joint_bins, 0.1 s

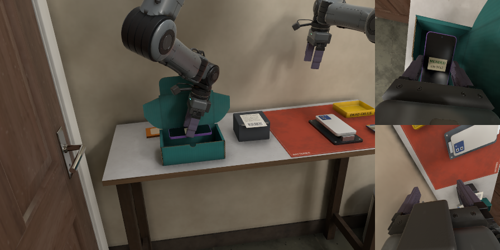R joints 14 -8 -14 83 17 -94 86, 513 -93 241, 4 12 -99, -100 -4 -5, 94. L joints -30 29 -11 102 -12 -77 -43, 203 377 100, -7 33 -94, 98 22 0, 70. Torso joints 751. Base. Camera -739 235 565, 89 14 -43, 12 -99 -7

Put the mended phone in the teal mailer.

128 128 128 128 128 128 128 255 133 129 120 117 132 135 129 177 128 128 128 128
